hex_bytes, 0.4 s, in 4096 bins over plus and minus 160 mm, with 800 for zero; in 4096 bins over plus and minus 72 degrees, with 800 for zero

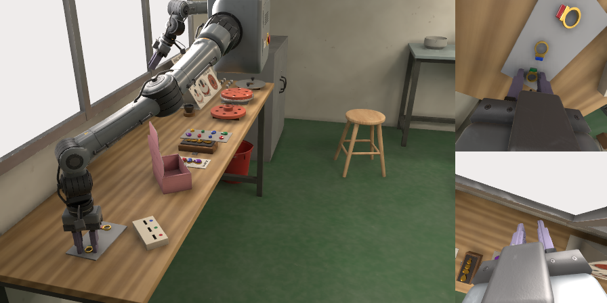R -354 474 1987, -56 83 0, -21 -14 97, 28. L -400 750 987, 0 100 0, 100 0 9, 31. Base. Camera 767, 0 42 91, 100 1 0

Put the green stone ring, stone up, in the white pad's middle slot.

800800800800800800B4A84C8116FC7F1563806BC1800800800
